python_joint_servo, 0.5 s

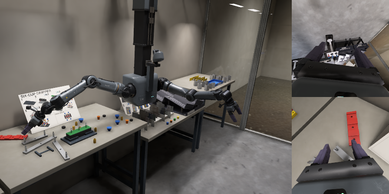R joints 8 118 -84 54 -34 18 6, -47 -1010 939, -35 -59 -73, -85 53 -2, 68. L joints 78 8 -22 37 -17 -87 20, 807 307 978, 43 36 -83, -9 93 36, 94. Torso joints 252. Base. Camera 1464 -1425 1658, -67 68 -31, 70 71 5
right.servo_j([0.144, 2.054, -1.473, 0.950, -0.594, 0.308, 0.108])
right.gripper.move(0.068)
left.servo_j([1.358, 0.140, -0.387, 0.650, -0.304, -1.525, 0.355])
left.gripper.move(0.094)
torso.move(0.252)
base.move(0.000, 0.000, 0.000)

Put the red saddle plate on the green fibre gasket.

right.servo_j([0.368, 1.800, -1.927, 0.468, -0.477, 0.638, 0.145])
left.servo_j([1.362, 0.140, -0.390, 0.643, -0.302, -1.522, 0.354])
